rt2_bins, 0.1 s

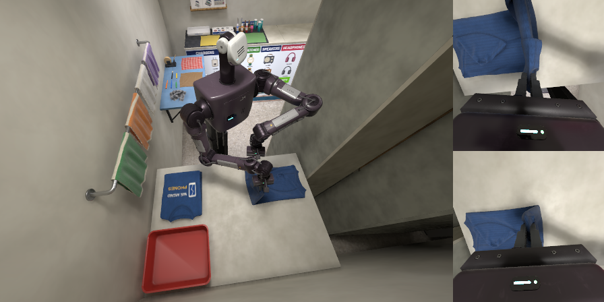R 491 -61 245, 18 -4 -98, -49 -87 -5, 7. L 323 27 243, 15 -7 -99, -66 -75 -5, 7. Base. Camera 639 -411 1212, -43 29 -85, 59 81 -2

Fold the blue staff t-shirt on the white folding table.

0 128 127 128 128 128 128 242 128 127 128 128 128 128 239 128 128 128
